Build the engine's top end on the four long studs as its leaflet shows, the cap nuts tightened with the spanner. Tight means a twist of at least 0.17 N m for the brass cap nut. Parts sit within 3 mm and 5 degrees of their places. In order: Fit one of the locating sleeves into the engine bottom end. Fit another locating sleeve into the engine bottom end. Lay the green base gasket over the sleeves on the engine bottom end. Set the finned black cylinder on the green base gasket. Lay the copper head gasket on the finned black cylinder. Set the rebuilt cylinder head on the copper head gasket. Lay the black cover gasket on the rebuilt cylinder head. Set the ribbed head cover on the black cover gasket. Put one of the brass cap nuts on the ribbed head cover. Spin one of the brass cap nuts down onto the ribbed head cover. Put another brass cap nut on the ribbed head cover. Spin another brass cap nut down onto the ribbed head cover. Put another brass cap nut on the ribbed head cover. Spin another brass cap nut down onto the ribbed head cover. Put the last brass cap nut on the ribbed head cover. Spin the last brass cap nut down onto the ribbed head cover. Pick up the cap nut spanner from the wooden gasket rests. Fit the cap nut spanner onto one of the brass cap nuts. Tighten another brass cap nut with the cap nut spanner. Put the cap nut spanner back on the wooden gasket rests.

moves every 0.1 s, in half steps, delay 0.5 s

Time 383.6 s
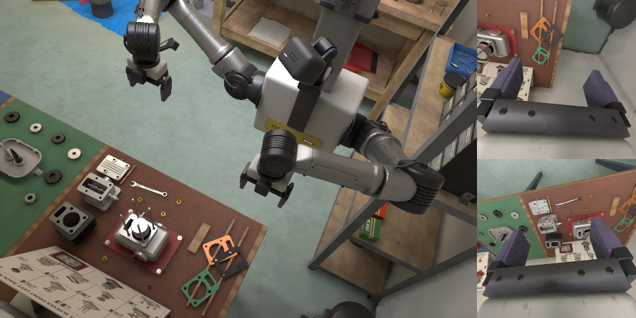C557 R456696430500600500589500455094e459668510 L535697352500600500589500454094e615665344

hold
R500498500 L500498500
R500490500e500492500 L500490500e500492500
R500482500e500482500 L500482500e500480500
R500474500e500472500 L500474500e500470500
R500466500e500464500 L500466500e500464500
R500458500e500458500 L500456500e500460500
R500450500e501454498 L500450500e499456502
R500446500e504452498 L500448500e498454503
R500452500e503454500 L500452500e499456502
R500458500e500458500 L500458500e500458500
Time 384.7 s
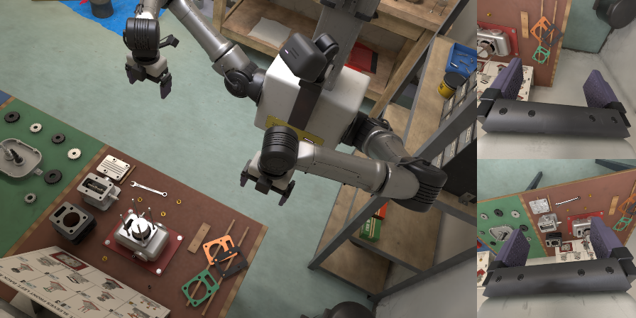C557 R456691430500600500589500455094e459662510 L535692352500600500589500455094e615659344

R500460500e498460499 L500460500e500460500
R500462500e500460500 L500462500e500460500
R500460500e500460500 L500460500e500460500
R500460500e500460500 L500460500e500460500
R500460500e500460500 L500460500e500460500
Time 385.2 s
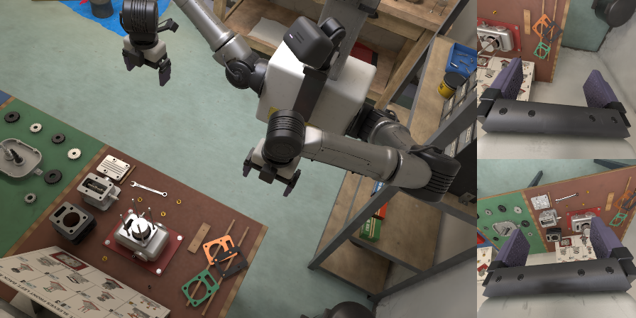C557 R456678430500600500589500455094e460650510 L535679352500600500589500455094e615648344

R500462500e500460500 L500462500e500460500
R500458500e500458500 L500460500e500460500
R500458500e500458500 L500458500e500460500
R500460500e500460500 L500460500e500460500
R500462500e500462500 L500462500e500460500
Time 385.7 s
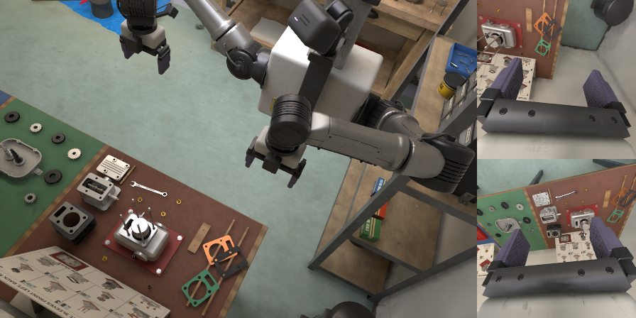C557 R456668430500600500589500455094e460639510 L535669352500600500589500455094e615637344

R500462500e499462502 L500462500e500460500
R500460500e500460500 L500460500e498460499
R500460500e500460500 L500460500e498460499
R500460500e500460500 L500460500e500460500
R500460500e500460500 L500460500e500460500
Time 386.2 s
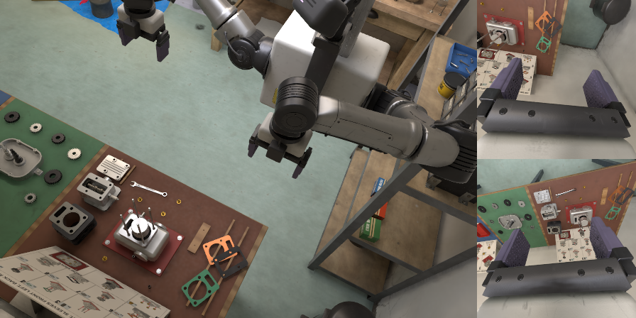C557 R456657430500600500589500455094e460629510 L535658352500600500589500455094e615626344

R500460500e500460500 L500458500e500460500
R500460500e500460500 L500460500e500460500
R500460500e500460500 L500460500e500460500
R500460500e500460500 L500462500e500460500
R500462500e500460500 L500460500e500460500
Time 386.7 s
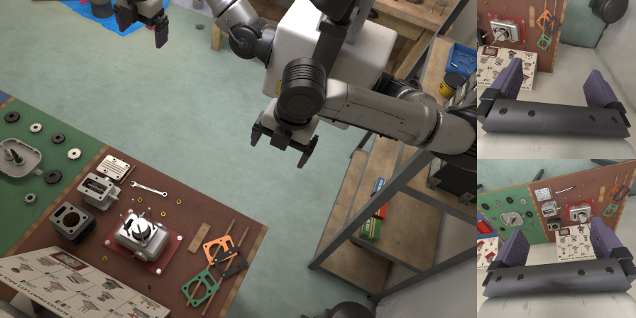C557 R456646430500600500589500455094e460618510 L535647352500600500589500455094e615615344

R500462500e500460500 L500462500e500460500
R500462500e497462500 L500462500e500460500
R500468500e496464502 L500468500e500462497
R500476500e496470502 L500476500e501468496
R500486500e497482500 L500486500e501482498
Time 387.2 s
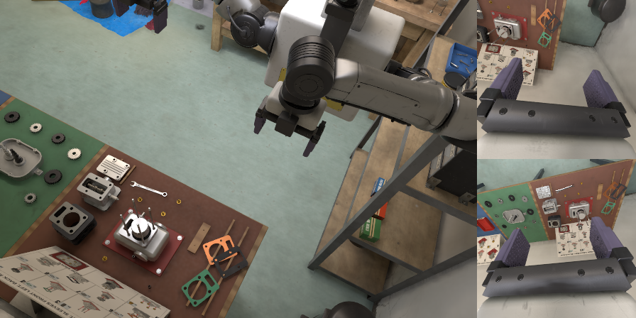C557 R456635430500600500589500455094e460607510 L535637352500600500589500455094e615605344

R500494500
hold
hold
hold
hold
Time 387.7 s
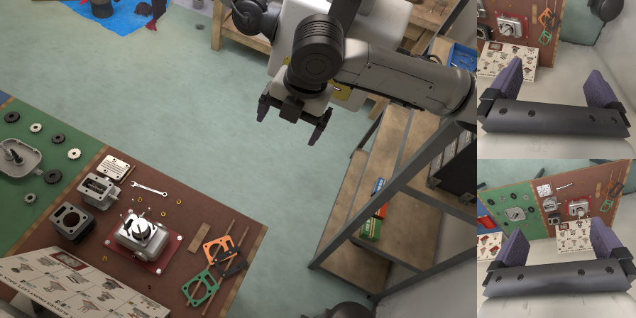C557 R456627430500600500589500455094e459599510 L535628352500600500589500454094e615596344

L506522512
L512548527
L520576540
L525590546e518520483
L526598552e512520484
L526600552e505524484
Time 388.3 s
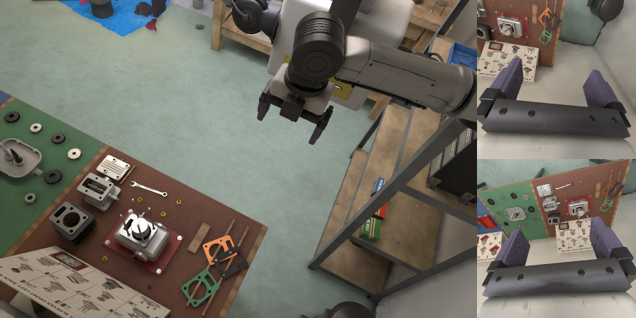C557 R456627430500600500589500455094e459599510 L535628352500600500589500455094e615597343

L526600552e496526485
L526600552e491526486
L526600552e482528487
L526600552e476530489
L528600553e467532491
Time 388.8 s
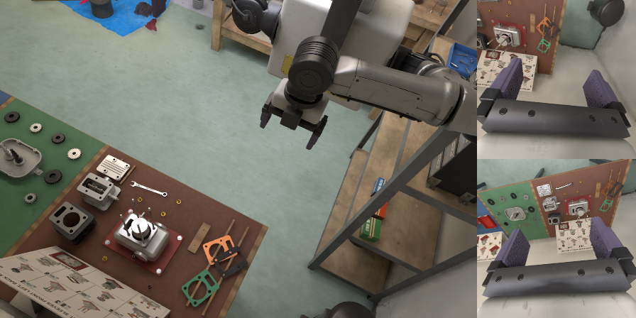C557 R456627430500600500589500455094e459599510 L541651364500600500589500455094e619602339

L526598552e460534493
L526600552e452538494
L526600552e445544497
L526596552
L524592548
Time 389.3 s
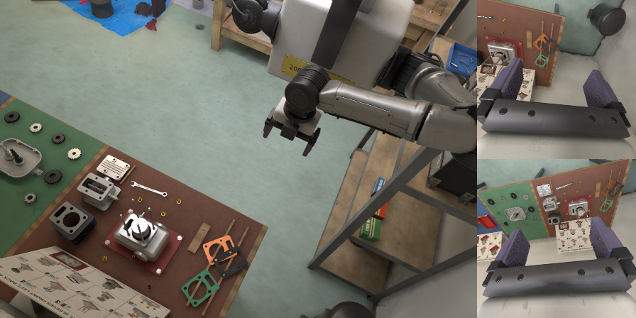C557 R456627430500600500589500455094e459599510 L548678378500600500589500455094e613610336

L519572539
L512548527
L508524513
hold
hold
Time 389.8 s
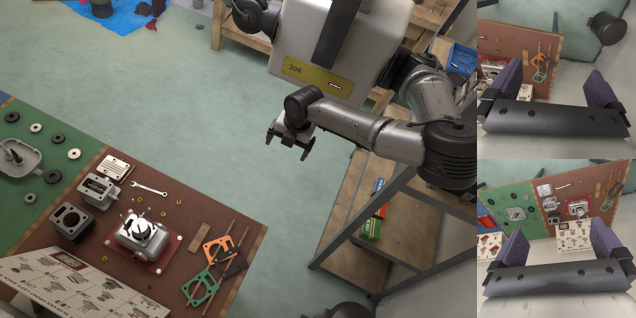C557 R456627430500600500589500455094e459599510 L555704392500600500589500455094e599622335

hold
hold
hold
L500500500 B500498505
B500494514
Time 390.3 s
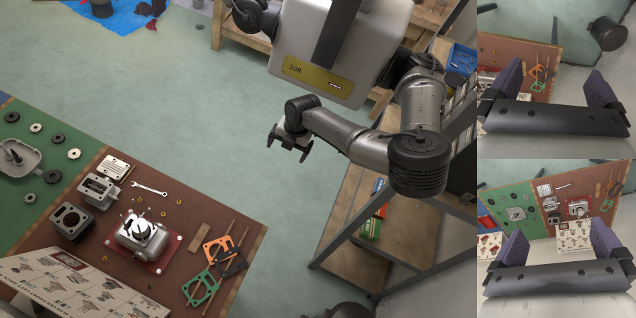C557 R456627430500600500589500455094e459599510 L557713397500600500589500455094e594628335

B500489526
B500484536
B499480545
B498476553
B497472561
B496469568
B494467573
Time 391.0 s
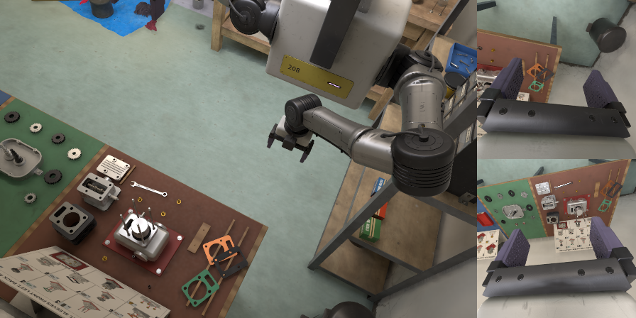C557 R455627425500600500591500459094e452599503 L558713397500600500591500459094e599628338

B491465578
B488464581
B486464582
B485465582
B483466580
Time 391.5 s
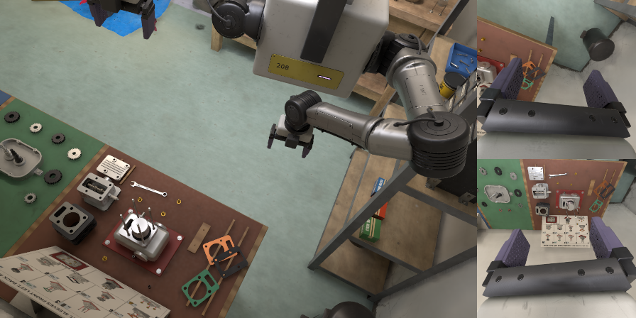C557 R451627405500600500598500480094e431599479 L558713399500600500598501480094e612628352

B481469577
B480472573
B481476568
B482479561
B484483553
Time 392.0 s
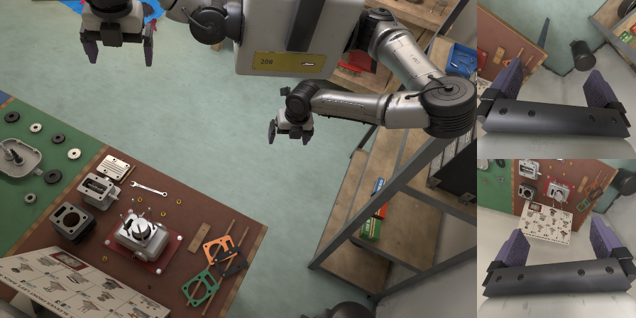C557 R455627382500600500599500510094e414599447 L559713409499600500599501510094e624628380

B486486544
B489490535
B492493525
B495497514
hold
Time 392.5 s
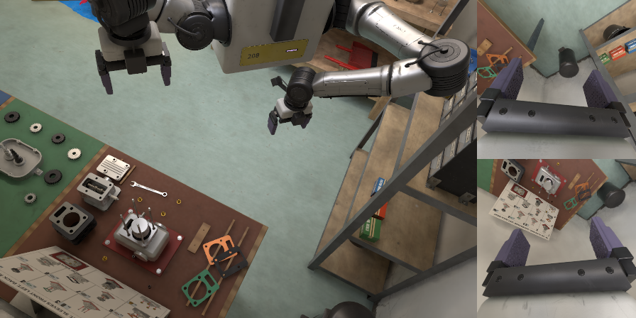C557 R465627369500600500594500535094e409599423 L559713421499600500594500535094e630628408

hold
hold
hold
hold
hold
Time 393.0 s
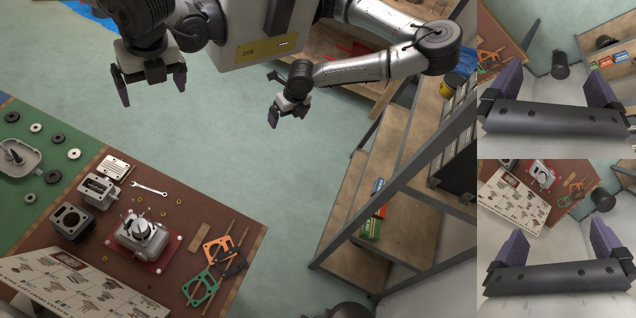C557 R471627365500600500590500544094e409599416 L559713426499600500590500544094e631628419

R495502496
R487506490500500497500
R476512485e486518502
R467518478499500494500e482524504
R459524472498500493500e476536502
